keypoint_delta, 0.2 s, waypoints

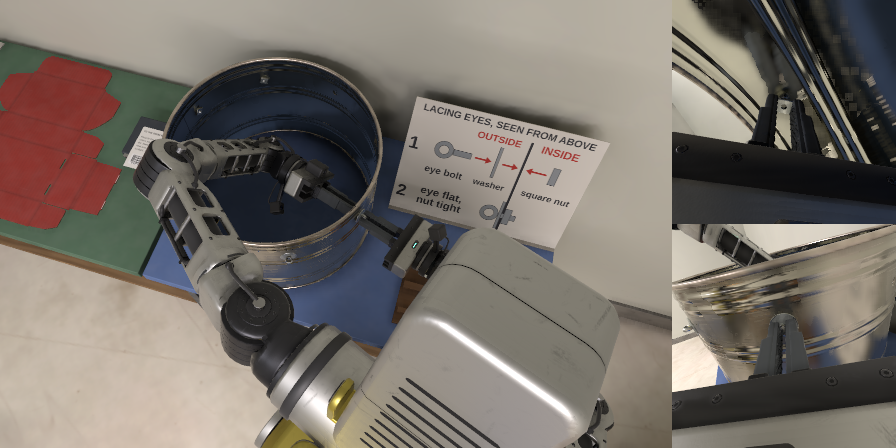R 68 913 418, -82 0 58, 58 0 82, 6. L 33 911 443, 81 0 -58, 41 70 58, 16. Base. Camera 1117, 1 91 41, 100 -1 0

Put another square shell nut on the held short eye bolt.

R500500500503500506496500496 L508500494494489491506511509 B500500500
